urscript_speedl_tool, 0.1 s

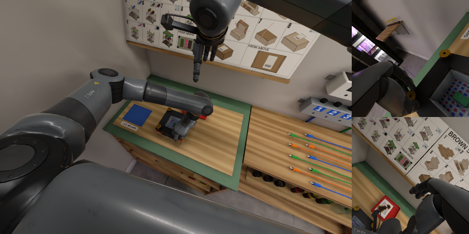R 78 258 378, 0 100 0, 27 0 96, 96, tips 17 -13 122, 29 106 123, 6 107 125, -18 107 121. L 21 609 300, -1 100 0, 69 1 73, 19, tips 17 -28 124, 25 -63 124, 6 -64 124, -14 -43 57. Base. Head 16 56. Camera 712, 0 83 56, 100 0 0

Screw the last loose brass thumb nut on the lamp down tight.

speedl(in_tool([0.000, 0.000, 0.000, 0.00, 0.00, 0.00]), a=5) # right
rq_move(0) # right
set_thumb([0.000, 0.000, 0.000]) # right
set_index([0.000, 0.000, 0.000]) # right
set_middle([0.000, 0.000, 0.000]) # right
set_ring([0.000, 0.000, 0.000]) # right
speedl(in_tool([0.000, 0.000, 0.000, -0.05, -0.06, -0.40]), a=5) # left
rq_move(200) # left
set_thumb([0.000, 0.000, 0.000]) # left
set_index([0.000, 0.000, 0.000]) # left
set_middle([0.000, 0.000, 0.000]) # left
set_ring([0.000, 0.000, 0.000]) # left
set_base([0.000, 0.000, 0.00])
set_head([0.00, 0.00])
